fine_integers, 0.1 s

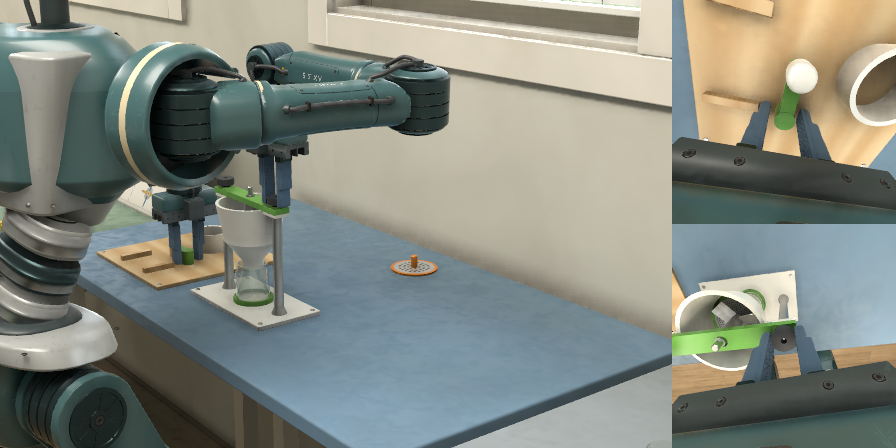R 357 -80 202, 1 -1 -100, -12 -99 1, 26. L 433 223 25, 0 -1 -100, 97 -23 0, 33. Base. Camera -858 -1261 658, 72 63 -28, 65 -76 -1
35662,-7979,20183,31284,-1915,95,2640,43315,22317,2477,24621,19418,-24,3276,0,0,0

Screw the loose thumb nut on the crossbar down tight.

35711,-8065,20183,29885,-9569,175,49,43324,22307,2527,24621,19415,-15,3276,-13,-1,0
